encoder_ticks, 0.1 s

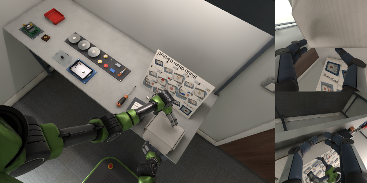R joints -33 -20 97 -32 -53 -42, 407 -32 894, 48 55 -68, -34 84 43, 15, tips 0 -16 146, 12 15 146, -12 17 147. L joints -18 30 52 -1 -71 -96, 607 -47 947, -13 -62 -77, 43 66 -61, 75, tips 0 47 145, 12 -45 146, -12 -45 146. Torso joints 813. Base. Camera 205 -35 2034, 35 23 -91, 62 -78 5
1670,1818,3156,1684,1441,1567,15,0,-16,146,12,15,146,-12,17,147,1838,2389,2638,2040,1238,953,75,0,47,145,12,-45,146,-12,-45,146,813,0,0,2048

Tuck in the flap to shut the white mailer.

1653,1794,3210,1627,1446,1612,14,0,-16,145,12,15,146,-12,13,146,1837,2394,2623,2045,1237,952,75,0,47,145,12,-45,146,-12,-46,146,813,0,0,2048
